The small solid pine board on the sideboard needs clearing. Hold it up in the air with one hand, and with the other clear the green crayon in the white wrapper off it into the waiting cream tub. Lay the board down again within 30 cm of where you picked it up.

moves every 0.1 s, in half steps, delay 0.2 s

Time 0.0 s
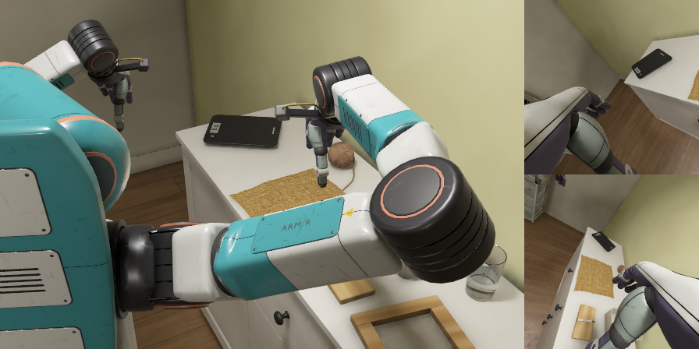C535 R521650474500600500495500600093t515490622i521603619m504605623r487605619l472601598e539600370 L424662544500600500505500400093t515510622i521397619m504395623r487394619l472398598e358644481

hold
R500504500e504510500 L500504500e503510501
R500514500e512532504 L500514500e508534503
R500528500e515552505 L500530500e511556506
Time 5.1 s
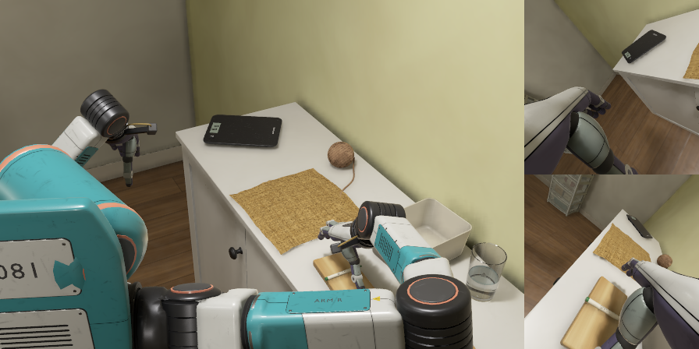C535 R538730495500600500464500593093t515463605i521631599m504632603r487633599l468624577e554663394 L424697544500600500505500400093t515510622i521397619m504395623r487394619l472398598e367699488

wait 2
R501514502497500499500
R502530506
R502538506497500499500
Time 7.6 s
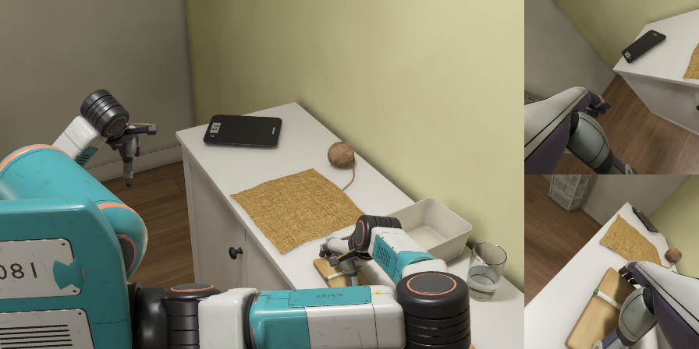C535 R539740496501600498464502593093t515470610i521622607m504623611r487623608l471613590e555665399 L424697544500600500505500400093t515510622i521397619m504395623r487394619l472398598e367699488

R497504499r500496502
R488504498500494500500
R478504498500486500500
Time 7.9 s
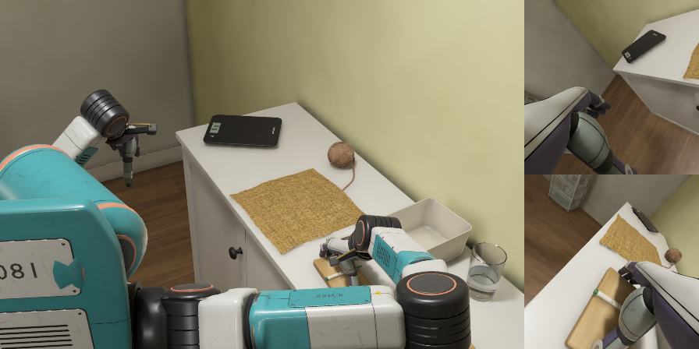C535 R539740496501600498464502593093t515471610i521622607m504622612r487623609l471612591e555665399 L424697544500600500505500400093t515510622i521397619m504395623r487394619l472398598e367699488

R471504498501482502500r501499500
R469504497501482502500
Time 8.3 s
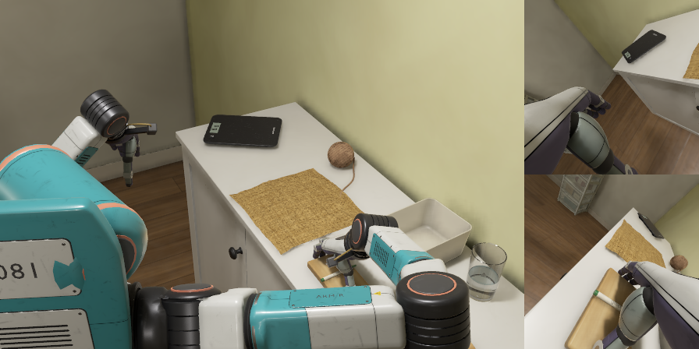C535 R534740496501600498455502589093t514470610i521621607m504622612r487622609l471612591e556666400 L424697544500600500505500400093t515510622i521397619m504395623r487394619l472398598e367699488

R467504498500482500500
R467504498500480500500
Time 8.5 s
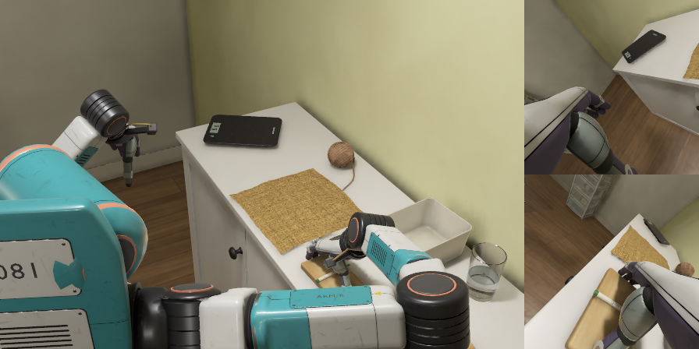C535 R531740496501600498449502586093t513470610i521621607m504622612r488622608l471612591e556667401 L424697544500600500505500400093t515510622i521397619m504395623r487394619l472398598e367699488

R467504498501480502500t502506504r500497502
R467504498501482502500
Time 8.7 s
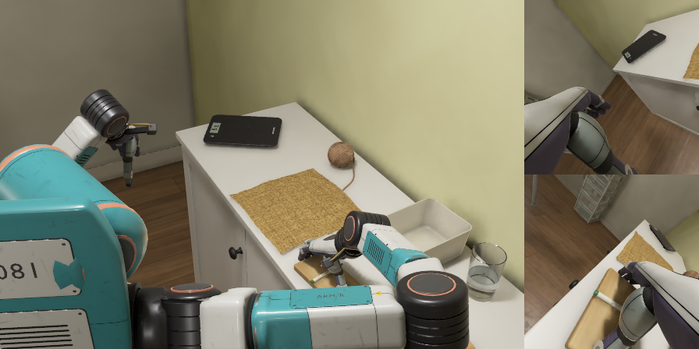C535 R528740496502600498443503582093t514471610i521621607m504622612r488623608l471612591e556668402 L424697544500600500505500400093t515510622i521397619m504395623r487394619l472398598e367699488

R470504499501484502500
R474504500501486502500
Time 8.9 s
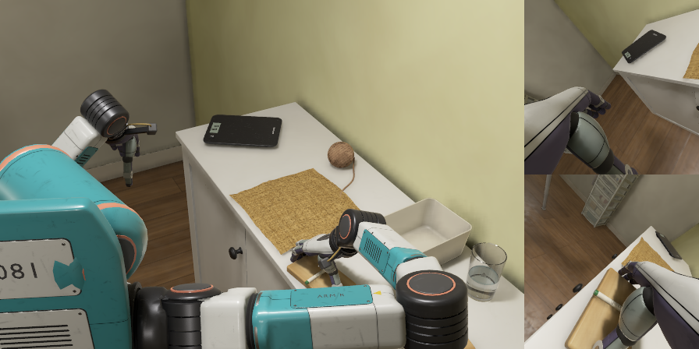C535 R525740496502600498437502578093t514470610i521621607m504622612r488622609l471612591e556669403 L424697544500600500505500400093t515510622i521397619m504395623r487394619l472398598e367699488

R484504498500490500500
hold
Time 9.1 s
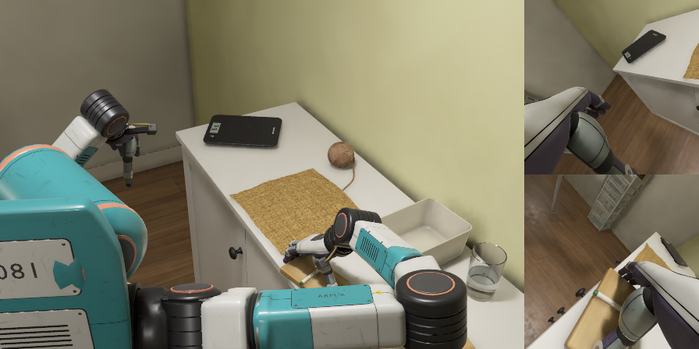C535 R522740496502600499433502574093t515470610i521621608m504621612r488622609l471612591e557669405 L424697544500600500505500400093t515510622i521397619m504395623r487394619l472398598e367699488

hold
hold
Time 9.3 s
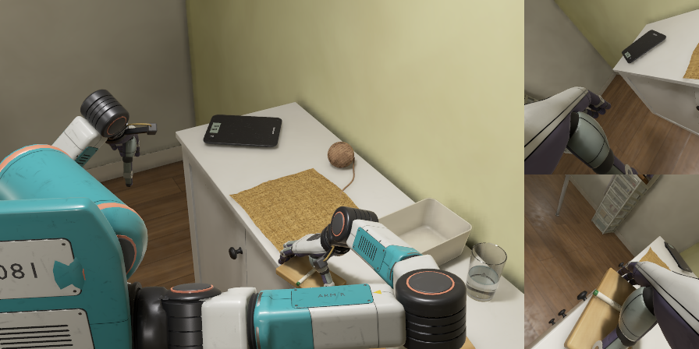C535 R521740496502600499431503572093t515470610i521621608m504621612r488622609l471612591e557670405 L424697544500600500505500400093t515510622i521397619m504395623r487394619l472398598e367699488

R497502499t500503502i500499501m500499501
Rt500501500i499500500m500499500r500499500
R497500499t500500499i500501499m500501499r500501499l500501499
R497496499t500499499
R497482499t500499499i501501498m500502498r500502499l500502498
R500468500t500498499i500502499r500502498
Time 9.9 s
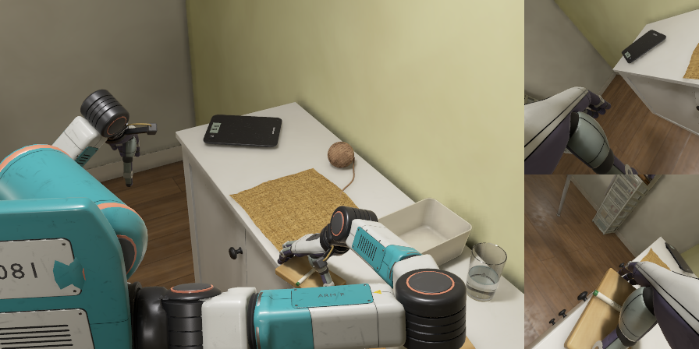C535 R521740496502600498431503572093t514469609i520622607m503622612r488622609l471612590e557670405 L424697544500600500505500400093t515510622i521397619m504395623r487394619l472398598e367699488

R507458495t500495497i500505496m500506495r500507494l498506493
R516458491501498502500t501494495i500508493m500509492r500509491l497509489
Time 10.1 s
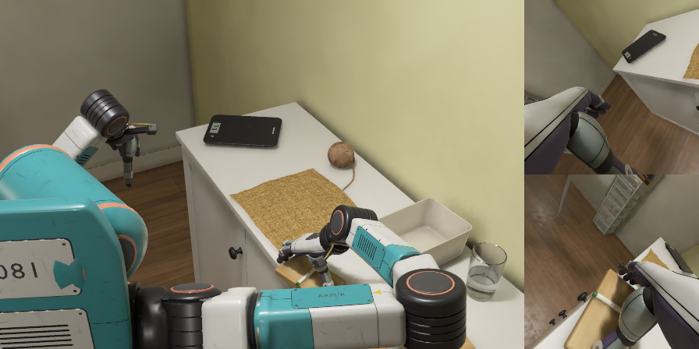C535 R520737496502600498431502572093t514469609i521622606m503623611r487623608l471613589e556669404 L424697544500600500505500400093t515510622i521397619m504395623r487394619l472398598e367699488

R528466484t501495496l498508491
R535476480501496502500l499505494
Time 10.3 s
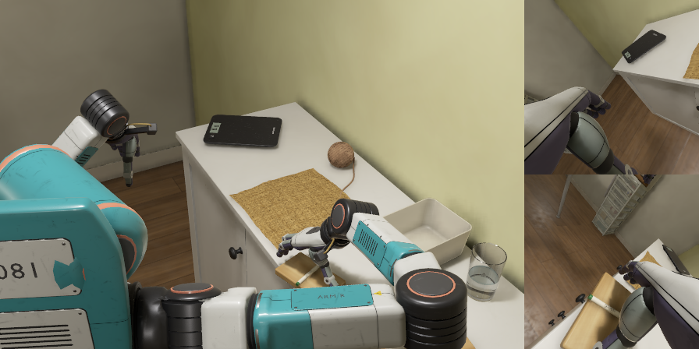C535 R521733495502600499431502572093t514466608i521625604m503626608r487627605l470616586e556668402 L424697544500600500505500400093t515510622i521397619m504395623r487394619l472398598e367699488

R535482480503496501500t501498499m501501499
R528486484l500502498
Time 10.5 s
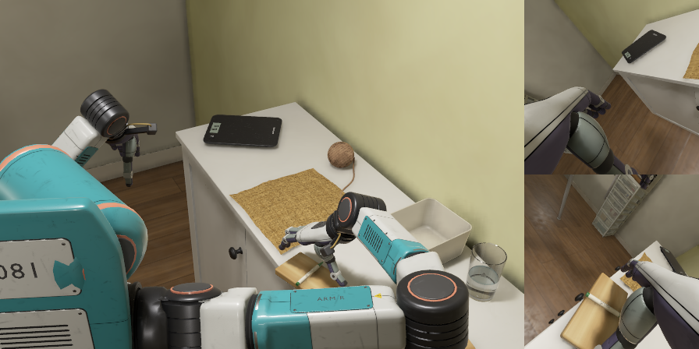C535 R525729493501600499430501571093t514464606i521630599m503631603r487632600l469622579e556666399 L424697544500600500505500400093t515510622i521397619m504395623r487394619l472398598e367699488

R516494491500498500500
R505498496
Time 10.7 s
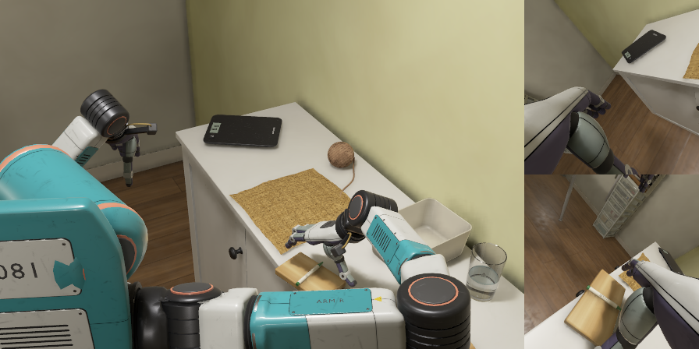C535 R529728491501600500429500570093t515463605i521631599m504632603r487632599l468623578e555666396 L424697544500600500505500400093t515510622i521397619m504395623r487394619l472398598e367699488

hold
hold
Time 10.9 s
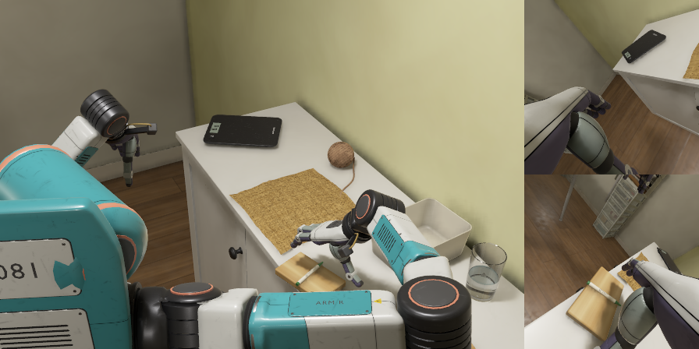C535 R530727490501600500428500570093t515463605i521631599m504632603r487632599l468624577e555666396 L424697544500600500505500400093t515510622i521397619m504395623r487394619l472398598e367699488

hold
Rt500502503i499497504m500494504r500499501
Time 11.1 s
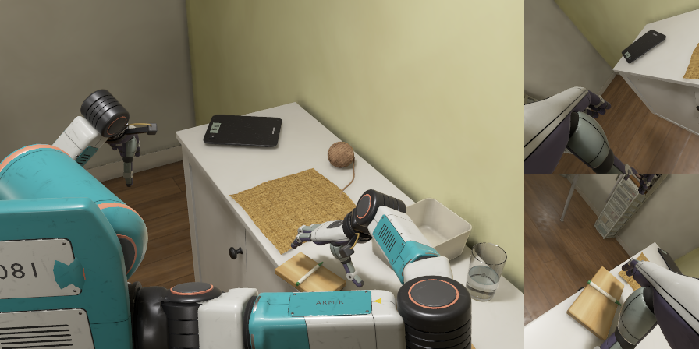C535 R530727490501600500428500570093t515463605i521631599m504632603r487632599l468624577e555666396 L424697544500600500505500400093t515510622i521397619m504395623r487394619l472398598e367699488

Rt500508509i497489511m499467512r499487509l500494507
Rt500519515i496484514m500433507r500439515l503467524
Rt501523513i496479514m502417484r502414495l508432520
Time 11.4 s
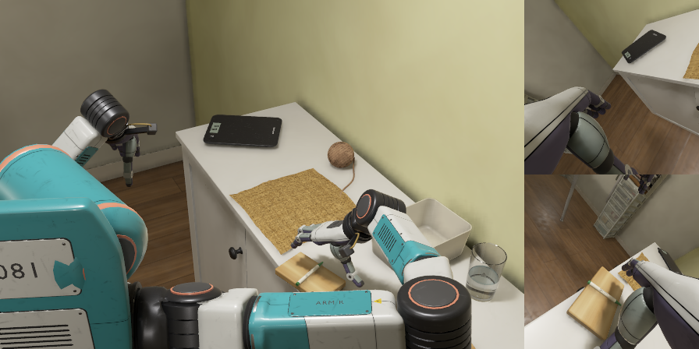C535 R530727490501600500428500570093t515464607i521629601m504629605r487632600l468624577e555666396 L424697544500600500505500400093t515510622i521397619m504395623r487394619l472398598e367699488

Rt501519508i497482510m503436473r504417469l512421493
Rm502467476l511440473
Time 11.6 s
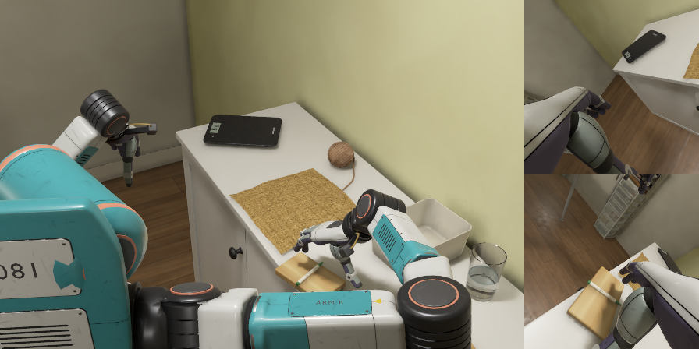C535 R530727490501600500428500570093t515474617i518619611m504585615r487598615l469607593e555666396 L424697544500600500505500400093t515510622i521397619m504395623r487394619l472398598e367699488

Rt500505501
Rm500497496r501496493l503493489
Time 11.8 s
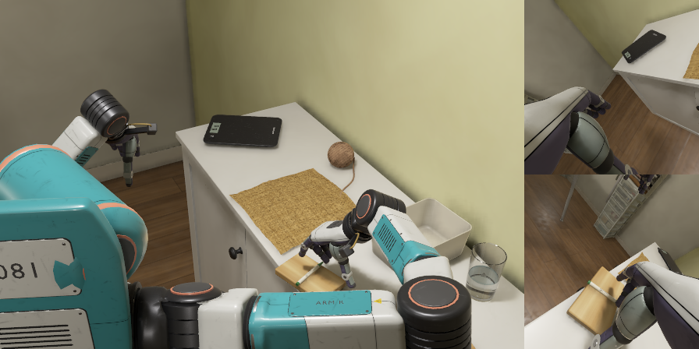C535 R530727490501600500428500570072t516487622i516607617m506542594r490540593l477549593e555666396 L424697544500600500505500400093t515510622i521397619m504395623r487394619l472398598e367699488

Rt499502500i500498501r501499498l502497493 L504500499
Rt499505500i500495502 L518502491500506500500e501496502
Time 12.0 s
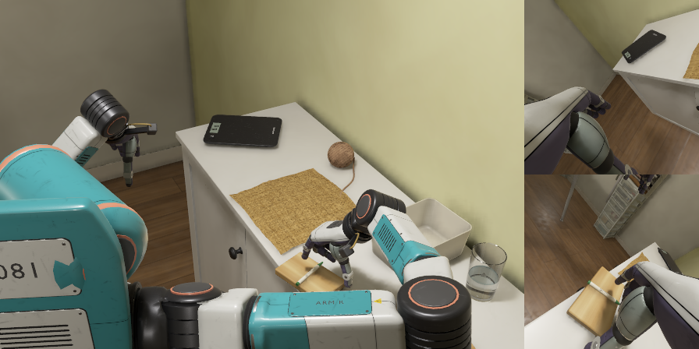C535 R530727490501600500428500570065t516490622i516604618m506537589r491532579l480534575e555666396 L424697544500600500505500400093t515510622i521397619m504395623r487394619l472398598e367699488

R500500500t499508500i500492503 L538506483499512498500e499488503
Rt500510500i500490503l501500499 L561508476500520496500e498478505
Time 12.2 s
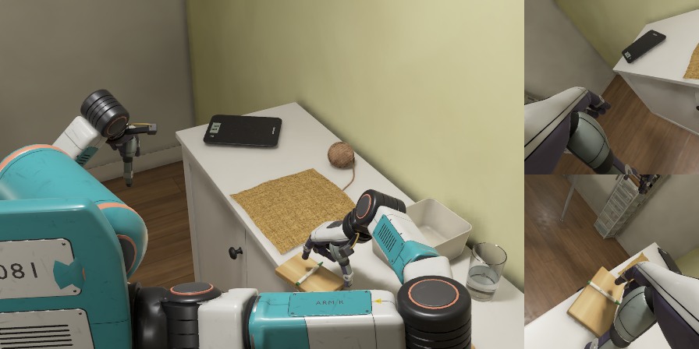C535 R530727490501600500428500570064t516491622i516603619m506536587r492532579l481533573e555666396 L425697544500600500504500400093t515510622i521397619m504395623r487394619l472398598e368698488

Rt500510499i500490501 L580512468500526494500e500468506
Rt500510494i500490494 L588514463498526494500e507462508
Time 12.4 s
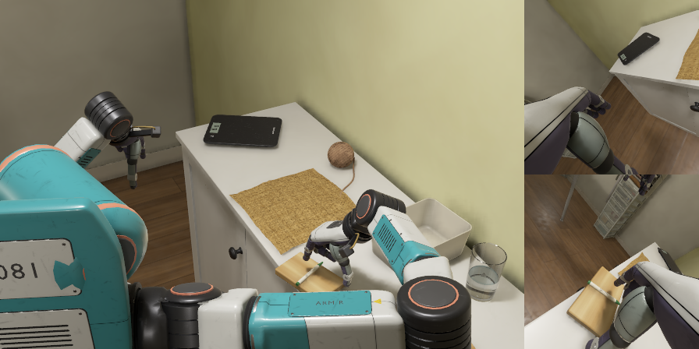C535 R530727490501600500428500570056t515496622i516598620m506536587r492532578l481532571e555666396 L430698542501600500498500400093t515510622i521397619m504395623r487394619l472398598e367696488

R500500500t500511488i500490488 L592514461498528494500e514458507
R499502498t500510486i501490484 L592514461498528494500e519460505
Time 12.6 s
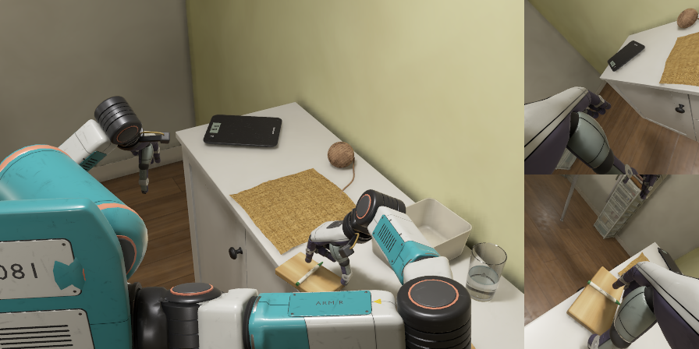C535 R530727491501600500428500570046t515503622i516591622m506536587r492532578l482532571e555666396 L439699538503600499488499401093t515510622i521397619m504395623r487394619l472398598e368692489

Rt501509489i501490488 L591514464497528493500e531478503
Rt501509493i501490494 L593514463497528493500
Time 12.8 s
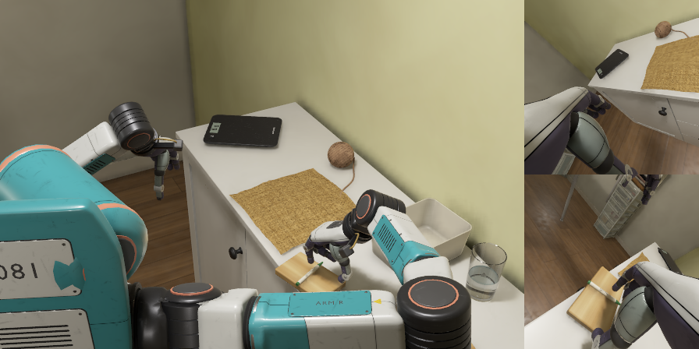C535 R530727491501600500428500570035t516510614i516584614m506536587r492532578l482532571e555666396 L450701534504600498478499403093t515510622i521397619m504395623r487394619l472398598e370687490

R500502500t500505497i500496498 L593514463498528494500e549494500
R500502500t500505498i500496500 L592514461500530494500e541472501
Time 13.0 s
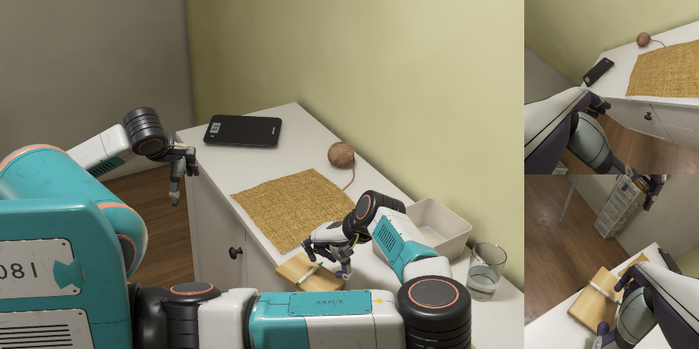C535 R530728490501600500428500570026t516515607i516578606m506536587r492532578l482532571e555666396 L460703530506600496467499406093t515510622i521397619m504395623r487394619l472398598e376687490

Rt500501500i500499500 L590512462500528494500e534454499
R500502500t500507499i501493498m500500498r500499498l501500499 L591514464500528494500e542450496
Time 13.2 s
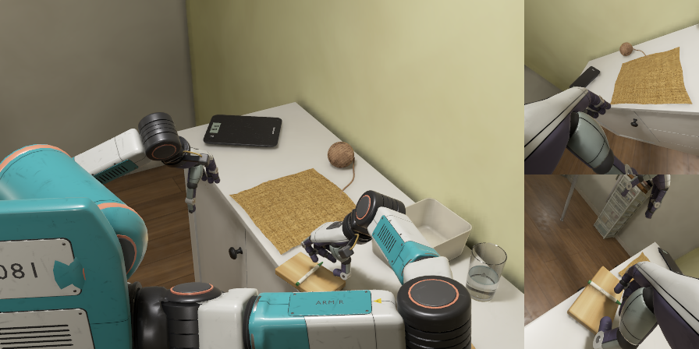C535 R530728490501600500428500570021t516519606i517575605m506536587r492532578l482532571e555666396 L470704525507600495457498410093t515510622i521397619m504395623r487394619l472398598e380684490

Rt500501499i500499500m500501500r499500500l501500500 L593514463497528493500e549452493
R500502500t500503499i500497499m500501500 L592516461497528493500e554454489
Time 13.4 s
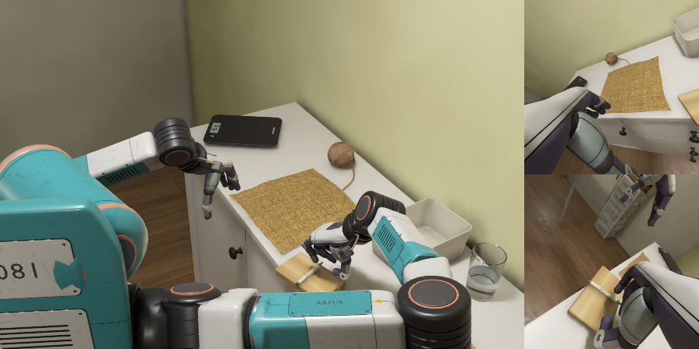C535 R530728490501600500428500570019t516521605i517574605m506536587r492532578l482532571e555666397 L480706521509599494447499415093t515510622i521397619m504395623r487394619l472398598e385678489

R499502498t501508497i501491497m500499497r500499497l501500498 L588520463500528494500e559460485
R499502498t501500500i500501501m500500501r500500499l500500501 L583532465500524494500e558484483
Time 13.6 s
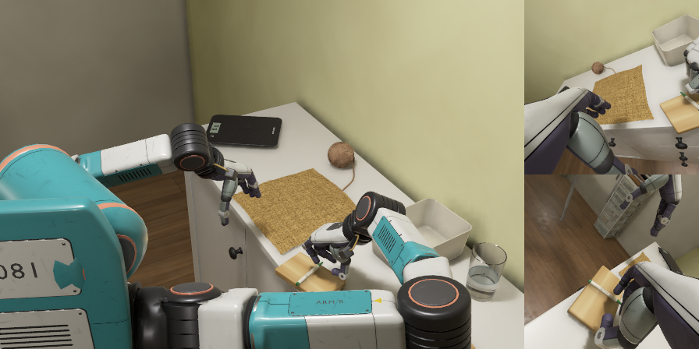C535 R530729491501600500428501570015t516523605i517571605m506536586r491531578l482532570e555666397 L491708517510599491438499421093t515510622i521397619m504395623r487394619l472398598e391673488

R499504498m500500501r501500500l500500501 L575548468498520494500e558516483
R498504501i499506502r500500501 L560564472499516496500e546538486
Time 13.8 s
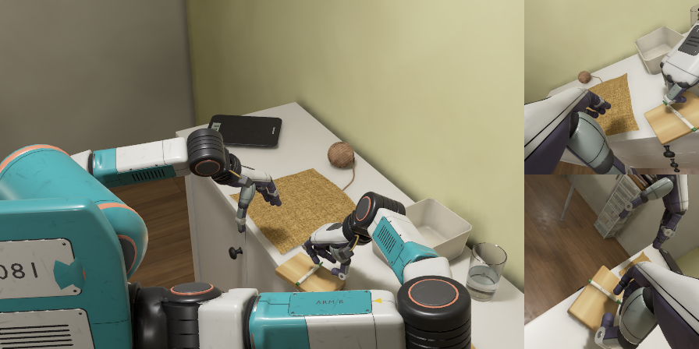C535 R530729490501600500428500570009t517527603i518567603m506536585r491531577l482532569e555666397 L501711513511599490431500428093t515510622i521397619m504395623r487394619l472398598e398671486

R500504500 L542572477501510497500
R500504500 L524564484501506497500
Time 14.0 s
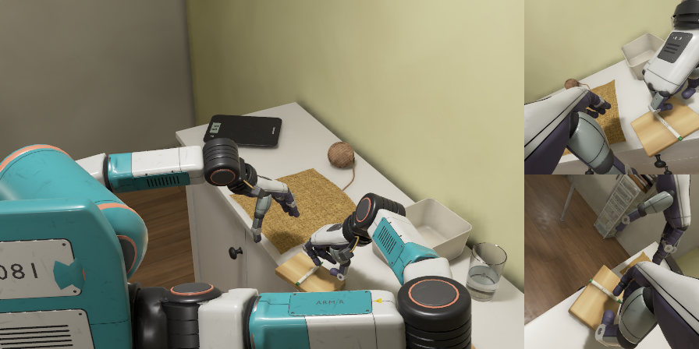C535 R530729490501600500428500570014t517525604i517571605m506536587r492531578l482532570e555666397 L508717509512599488426501433093t515510622i521397619m504395623r487394619l472398598e404675485

L512546491e509538496
L503524497
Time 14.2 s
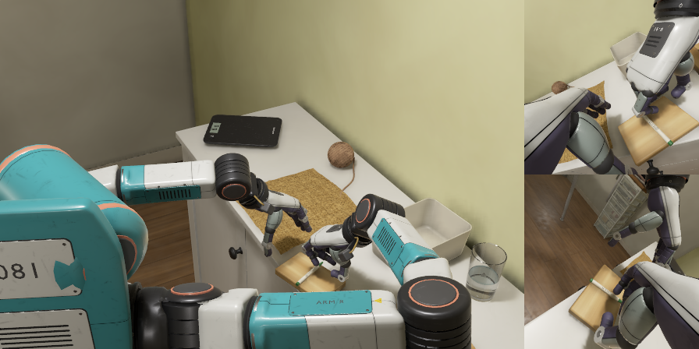C535 R530730490501600500428500570016t517524604i517572605m506536587r492531578l482532571e555666397 L512725507512599488423501436093t515510622i521397619m504395623r487394619l472398598e406679484

R499500498
R499500498
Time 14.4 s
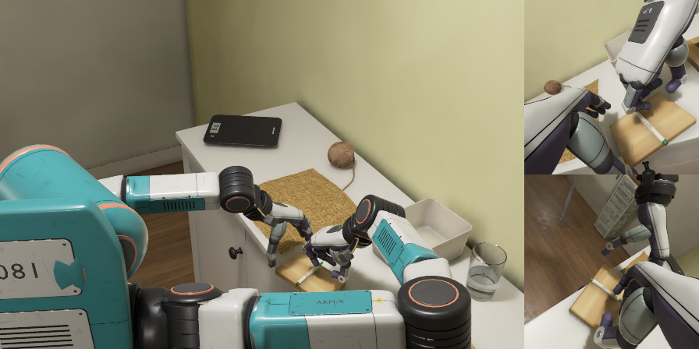C535 R530730490501600500428500570016t517523604i517572605m506536587r491531578l481532571e555666397 L513730506512598488423502436093t515510622i521397619m504395623r487394619l472398598e407682483

L499500498
hold
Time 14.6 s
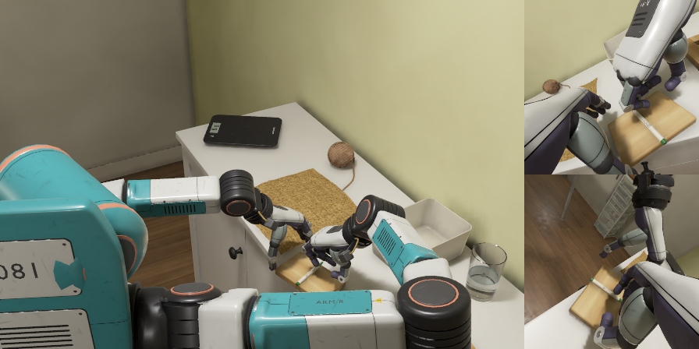C535 R530730490501600500428500570016t517523604i517572605m506536587r491531578l481532571e555666397 L513730506512598488423502436093t515510622i521397619m504395623r487394619l472398598e407682483

hold
R488506509500502500500 L506510493
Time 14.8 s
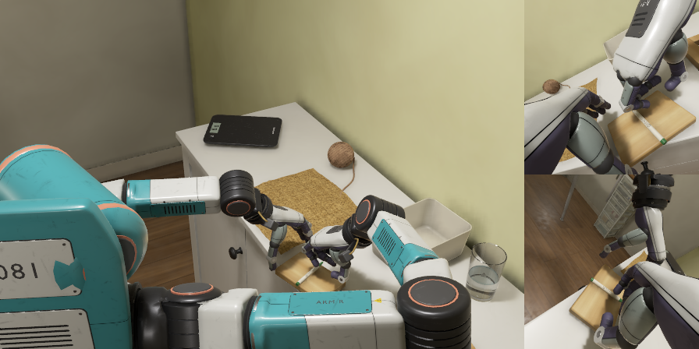C535 R530730490501600500428500570016t517523604i517572605m506536587r491531578l481532571e555666397 L513730506512598488423502436093t515510622i521397619m504395623r487394619l472398598e407683483

R480512519 L513522489500502500500
R477518522501502502500 L511528489
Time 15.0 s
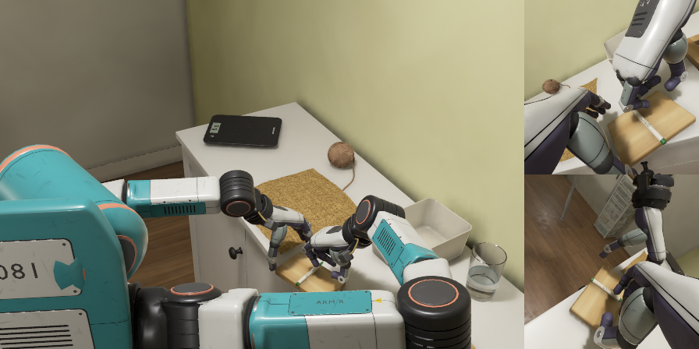C535 R529731491501600500429500570016t517523604i517572605m506536587r491531578l481532571e555666398 L514731506512598488423502436093t515510622i521397619m504395623r487394619l472398598e407683483

R478522520501504502500 L504526494500502500500
R485522510 L501522497
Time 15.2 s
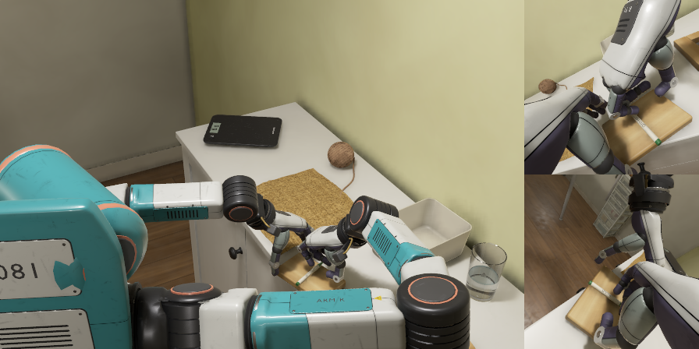C535 R526733494500600500429500571016t517523604i517572605m506536587r491531578l481532571e556668400 L515734504512598488422502437093t515510622i521397619m504395623r487394619l472398598e408685482

R493520505 L500518500
R498520501 L500510500
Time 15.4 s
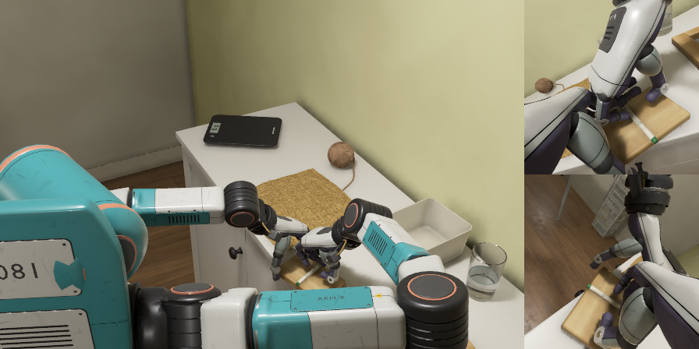C535 R525736495500600500430500571016t517523604i517572605m506536587r491531578l481532571e556669402 L515737504512598487422502437093t515510622i521397619m504395623r487394619l472398598e409687482

R500516500
R499508498
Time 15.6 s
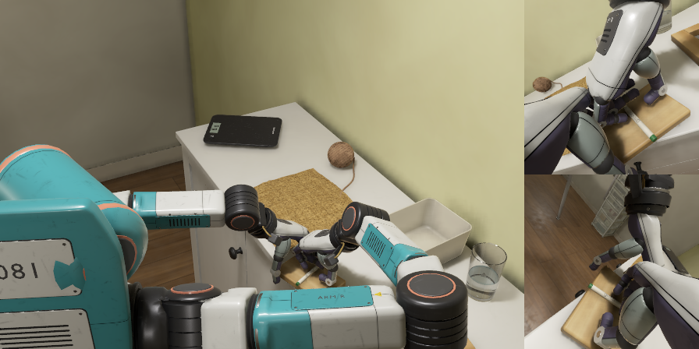C535 R524738495500600500430500571016t517523604i517572605m506536587r491531578l481532571e556669403 L515738504512598488422502437093t515510622i521397619m504395623r487394619l472398598e409687482

R501504497
hold
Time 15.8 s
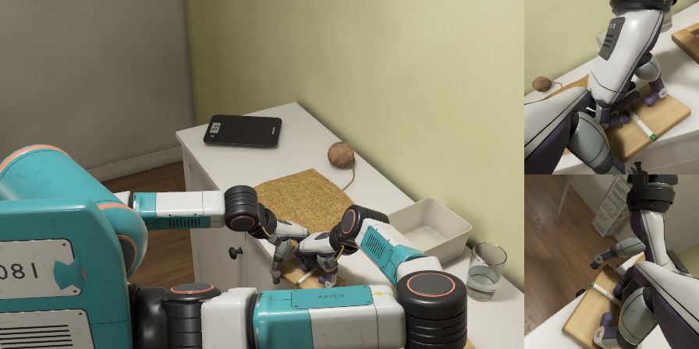C535 R524739496500600500430499571016t517523604i517572605m506536587r491531578l481532571e556669403 L515738504512598488422502437093t515510622i521397619m504395623r487394619l472398598e409687482

hold
R501502497 Lt500498500i500501501m500502500r500502500l500501501
R501500497 Lt500495500i500504501m500505500r500505500l500503502
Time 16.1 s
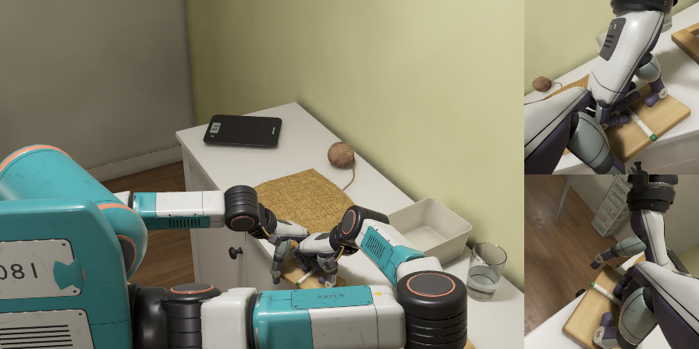C535 R524739496499600500430499571016t517523604i517572605m506536587r491531578l481532571e556669403 L515738504512598488422502437093t515509622i521397619m504395623r487395619l472399598e409687482

Lt500492500i500508502m500508500r500508500l500506503
R500500500i500500502 Lt500490500i500510503m500510500r500510500l500508504
Lt500489500i500507502m500511500r500511500l501508504
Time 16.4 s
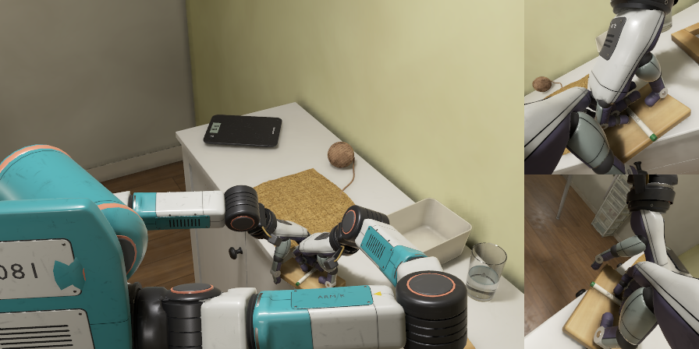C535 R524739495499600500430499571016t517523604i517572605m506536587r491531578l481532571e556669403 L515738504512598488422502437090t515505622i521401620m504400623r488399620l472401600e409687482

Lt500495500i500515502m500500501r500511500l501507503
Ri499501501 Lt501481500i499524502m500503500r500506500l501506502
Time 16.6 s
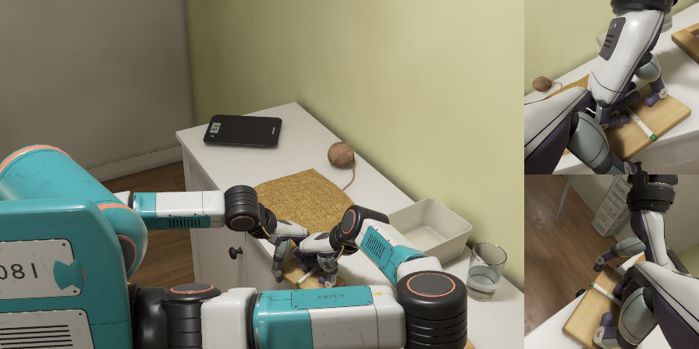C535 R524739496499600500430499571015t517523604i517572605m506536587r491531578l481532571e556669403 L515738504512598488422502437081t515500622i521403621m504405623r488406620l472407603e409687482

Lt502462496i499532500m500508500
Lt502450491i499535499m500512499r500505500l500502501
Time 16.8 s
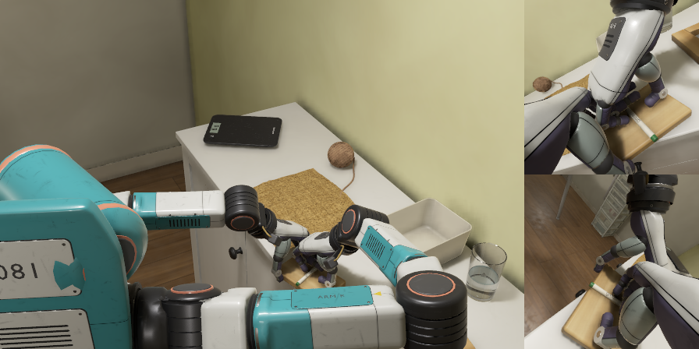C535 R524739496499600500430499571015t517523604i517571606m506536587r491531578l481532571e556669403 L516738504512598488422502437081t516501622i521406622m504405623r487409619l473411604e409687482

Ri499502501 Lr500506500
Lt502449489i500536498m500511499l500503501
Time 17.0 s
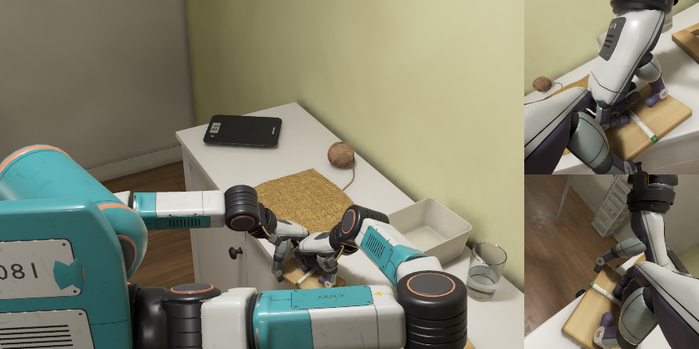C535 R524739496499600500430499571015t517523604i517571606m506536587r491531578l481532571e556669403 L516738504512598488422502437078t516500622i521407622m504407623r487409619l473413605e409687482

hold
Ri499502500 Lt502450489r501507500
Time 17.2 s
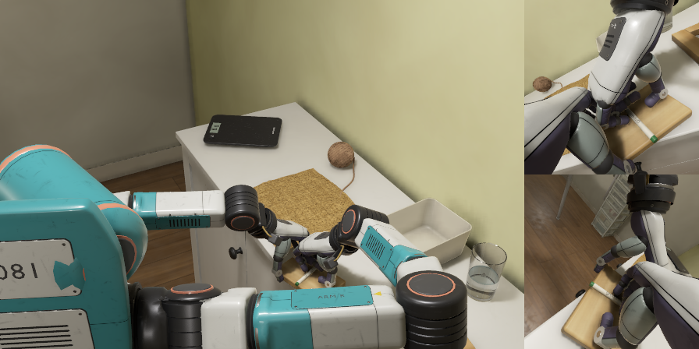C535 R524739496499600500430499571015t517523604i517572606m506536587r491531578l481532571e556669403 L515738504512598487422502437078t516500623i521406622m504407623r487409619l473413605e409687482

Lt502452490i499536498
R502500499 Lt501458493i499533499m500509500r501506501
